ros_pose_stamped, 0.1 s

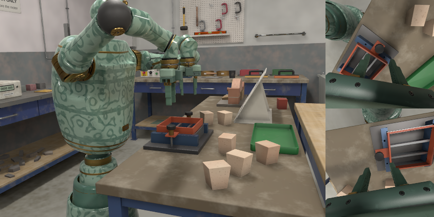R 399 -90 193, 1 1 -100, -7 100 1, 48. L 400 160 190, 1 1 -100, 92 39 2, 48. Base. Camera 728 -1069 368, -34 92 -19, 94 34 -3
right_pose: {position: {x: 0.3990, y: -0.0897, z: 0.1933}, orientation: {x: -0.034, y: 0.999, z: 0.005, w: 0.003}}
right_gripper: {position: 0.0481}
left_pose: {position: {x: 0.4005, y: 0.1598, z: 0.1901}, orientation: {x: 0.551, y: 0.834, z: 0.006, w: 0.005}}
left_gripper: {position: 0.0481}
base: {forward: 0.0000, left: 0.0000, turn_left: 0.000}

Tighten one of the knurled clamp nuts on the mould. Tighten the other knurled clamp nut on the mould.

right_pose: {position: {x: 0.3994, y: -0.0897, z: 0.1948}, orientation: {x: -0.034, y: 0.999, z: 0.004, w: 0.002}}
left_pose: {position: {x: 0.4008, y: 0.1602, z: 0.1916}, orientation: {x: 0.551, y: 0.834, z: 0.005, w: 0.003}}
